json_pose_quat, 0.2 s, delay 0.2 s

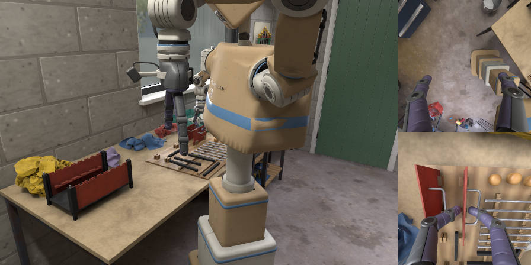R -60 -703 99, 0 0 -100, -68 73 0, 12, tips 0 -15 146, 0 14 146. L 320 359 470, 0 0 -100, 0 -100 0, 126, tips 0 75 146, 0 -74 147. Base. Camera 432 899 672, -27 -90 -34, -96 28 1
{"right": {"position": [-0.060, -0.703, 0.099], "rotation": [0.000, -0.365, 0.931, 0.000], "gripper": 0.012, "thumb": [0.000, -0.015, 0.146], "index": [0.000, 0.014, 0.146]}, "left": {"position": [0.320, 0.359, 0.470], "rotation": [0.001, -1.000, 0.000, 0.001], "gripper": 0.126, "thumb": [0.000, 0.075, 0.146], "index": [0.000, -0.074, 0.147]}, "base": [0.000, 0.000, 0.000]}

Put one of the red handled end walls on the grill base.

{"right": {"position": [-0.060, -0.700, 0.100], "rotation": [-0.001, -0.365, 0.931, 0.000], "gripper": 0.013, "thumb": [0.000, -0.016, 0.145], "index": [0.000, 0.015, 0.146]}, "left": {"position": [0.320, 0.360, 0.470]}}
